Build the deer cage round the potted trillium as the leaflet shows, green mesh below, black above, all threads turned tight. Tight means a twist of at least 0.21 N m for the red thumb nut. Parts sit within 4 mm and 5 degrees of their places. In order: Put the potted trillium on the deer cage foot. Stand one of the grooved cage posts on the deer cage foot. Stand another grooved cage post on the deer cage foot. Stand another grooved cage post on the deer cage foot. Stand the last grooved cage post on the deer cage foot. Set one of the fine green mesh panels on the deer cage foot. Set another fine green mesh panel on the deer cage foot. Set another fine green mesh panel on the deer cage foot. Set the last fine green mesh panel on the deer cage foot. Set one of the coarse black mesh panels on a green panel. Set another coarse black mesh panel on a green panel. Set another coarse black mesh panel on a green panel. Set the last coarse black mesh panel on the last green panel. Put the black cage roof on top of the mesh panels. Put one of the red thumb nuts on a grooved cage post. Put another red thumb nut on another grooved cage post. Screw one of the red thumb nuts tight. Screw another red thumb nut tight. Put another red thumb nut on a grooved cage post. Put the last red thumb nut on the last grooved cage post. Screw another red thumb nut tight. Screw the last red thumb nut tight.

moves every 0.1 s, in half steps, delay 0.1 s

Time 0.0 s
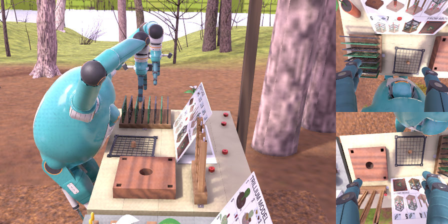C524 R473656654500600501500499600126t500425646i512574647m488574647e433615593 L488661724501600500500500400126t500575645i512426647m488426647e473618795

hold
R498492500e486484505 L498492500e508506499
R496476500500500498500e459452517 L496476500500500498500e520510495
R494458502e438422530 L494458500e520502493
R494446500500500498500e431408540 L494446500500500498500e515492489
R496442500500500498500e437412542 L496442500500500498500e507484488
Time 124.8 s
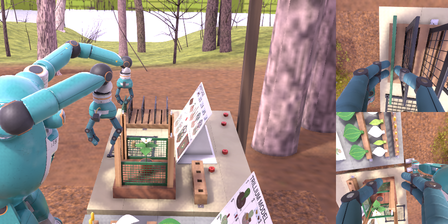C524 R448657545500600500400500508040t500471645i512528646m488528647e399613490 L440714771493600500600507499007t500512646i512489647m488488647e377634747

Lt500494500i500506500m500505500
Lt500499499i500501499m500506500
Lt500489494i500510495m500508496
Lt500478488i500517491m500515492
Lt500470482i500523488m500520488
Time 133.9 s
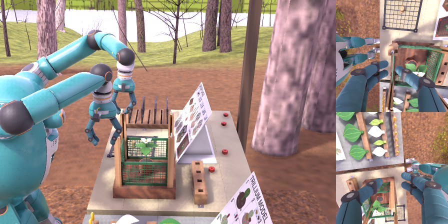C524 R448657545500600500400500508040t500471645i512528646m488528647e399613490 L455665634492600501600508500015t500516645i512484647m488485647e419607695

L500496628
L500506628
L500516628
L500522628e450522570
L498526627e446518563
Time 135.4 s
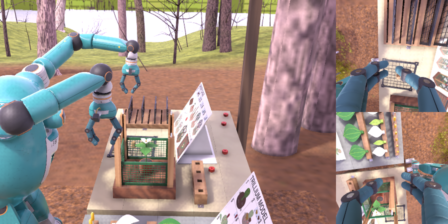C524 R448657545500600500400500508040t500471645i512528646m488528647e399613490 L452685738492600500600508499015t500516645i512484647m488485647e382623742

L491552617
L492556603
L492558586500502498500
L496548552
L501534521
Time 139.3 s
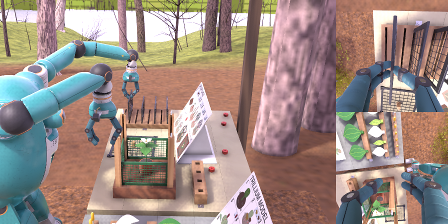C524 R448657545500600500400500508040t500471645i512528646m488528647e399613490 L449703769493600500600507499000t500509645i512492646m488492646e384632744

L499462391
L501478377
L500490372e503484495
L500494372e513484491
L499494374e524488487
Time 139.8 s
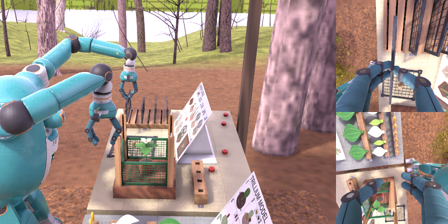C524 R448657545500600500400500508040t500471645i512528646m488528647e399613490 L449695739493600501600507499000t500509645i512492646m488492646e380625744

L498492380e528488484
L496492404498500501500
L497494434
L498498465
hold
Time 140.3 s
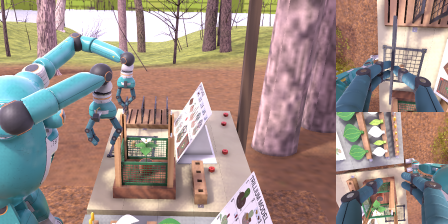C524 R448657545500600500400500508040t500471645i512528646m488528647e399613490 L448693711493600501600507499000t500509645i512492646m488492646e386623741

L500500500
hold
hold
hold
B503502495
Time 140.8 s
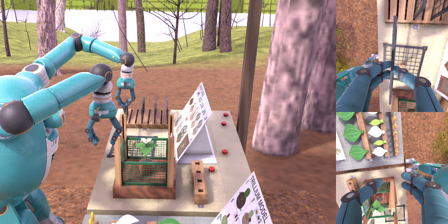C524 R448657545500600500400500508040t500471645i512528646m488528647e399613490 L448693709493600500600507499000t500509645i512493646m488492646e386623740

B513506482
B526512465
B537516450
B543519441
B543519441
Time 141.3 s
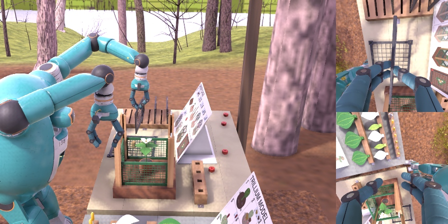C524 R451657540500600500402500520040t500471645i512528646m488528647e397613491 L471693703493600501599507487000t500509645i512492646m488492646e408623741

B538517448
B527512463
B514506481
hold
hold
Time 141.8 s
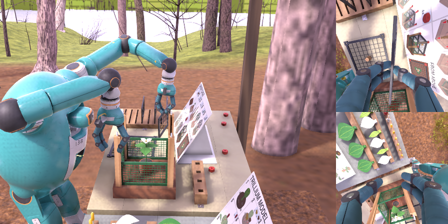C524 R456658533500600500406500534040t500471645i512528646m488528647e393613493 L499693692493600502596508472000t500509645i512493646m488492646e446623738

hold
hold
hold
hold
hold
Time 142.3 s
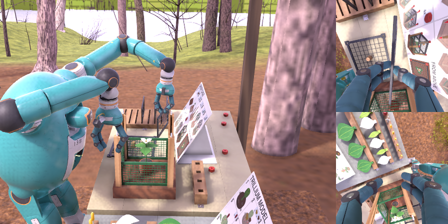C524 R455658533500600500406500533040t500471645i512528646m488528647e393613493 L498693692493600502596507473000t500509645i512492646m488492646e446623738

hold
hold
L500496498
L498480484
L495460464t500475485
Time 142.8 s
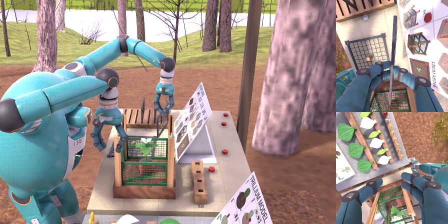C524 R455657533500600500406500533040t500471645i512528646m488528647e393613493 L498692692493600502596507473000t500509645i512492646m488492646e446622738

L494438440500496500500
L494422420500494502500
L496416412500492502500
L499416408500490502500
L501418404500488502500e532458429
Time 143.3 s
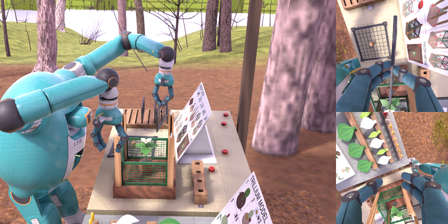C524 R455657533500600500406500533040t500471645i512528646m488528647e393613493 L496673673493600501597507478000t500509645i512493646m488492646e451616730

L501420402500488500500
L505424400502488500500
L509426400500488502500
L513432398500488502500
L517436393500490500500
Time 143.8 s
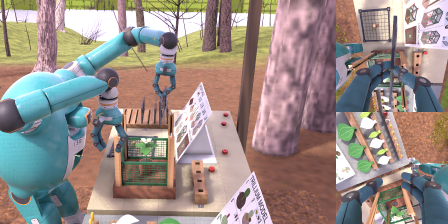C524 R455657533500600500406500533040t500471645i512528646m488528647e393613493 L498651645491600501599509489000t500509645i512493646m488492646e460606707

L521442389500490500500
L525448391500490500500
L529464407500492500500
L530480425500494498500
L525498451
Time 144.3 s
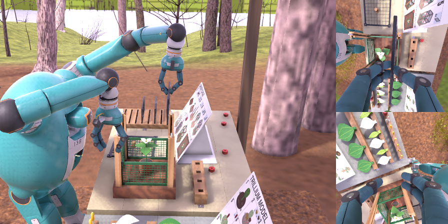C524 R455657533500600500406500533040t500471645i512528646m488528647e393613493 L504638617490599501599510498000t500509645i512493646m488492646e463603672

L513510478
L506512496
L502508500
L502506500
hold
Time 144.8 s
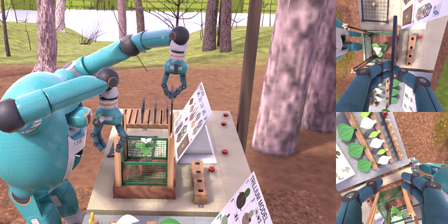C524 R455657533500600500406500533040t500471645i512528646m488528647e393613493 L507640612491600500600509499000t500509645i512493646m488492646e462605662

hold
Li500522488m500521488
hold
hold
L498518496506498500500
L496534492512496502500
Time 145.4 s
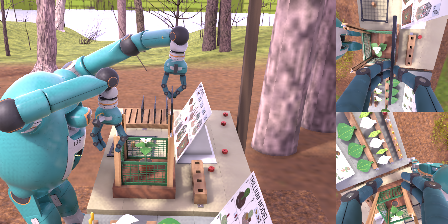C524 R455657533500600500406500533040t500471645i512528646m488528647e393613493 L507640612491600500600509499000t500509645i512493646m488493646e463606662

L496532494510496502500
L500518498
L500510498
L500510498498500500500
L500510502494502500500
